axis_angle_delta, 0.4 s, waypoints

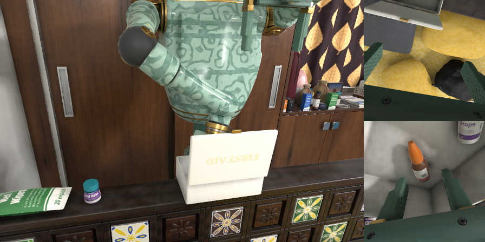R 368 -121 42, 33 -33 -89, 71 70 0, 48. L 453 -20 405, 0 0 -100, 0 100 0, 110. Camera 913 -318 427, -91 21 -36, 22 97 2

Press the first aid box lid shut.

right position: 0.0 -0.2 1.2; rotation: 0.83 0.56 0.00 0.5
left position: 0.5 -0.7 -1.2; gripper: 7.0
